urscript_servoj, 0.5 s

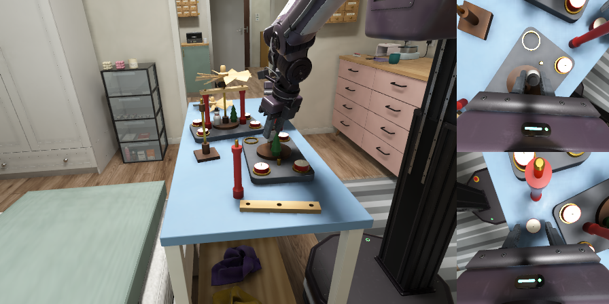R joints 82 74 -118 123 -47 -12 49, 356 -236 879, 5 25 -97, 99 -17 0, 52. L joints 86 21 -116 107 -45 -20 110, 429 -31 897, 17 -30 -94, -86 -51 0, 28. Torso joints 819. Base. Camera 595 684 1193, -5 -90 -44, -100 7 -4
servoj([1.4319, 1.2958, -2.0600, 2.1410, -0.8153, -0.2113, 0.8639]) # right
rq_move(134) # right
servoj([1.5063, 0.3652, -2.0213, 1.8716, -0.7895, -0.3502, 1.9116]) # left
rq_move(191) # left
set_torso([0.819])
set_base([0.000, 0.000, 0.0000])

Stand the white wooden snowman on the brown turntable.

servoj([1.4958, 0.3647, -2.0262, 1.8689, -0.7812, -0.3592, 1.9055]) # left
rq_move(209) # left
set_base([0.000, 0.000, -0.0004])
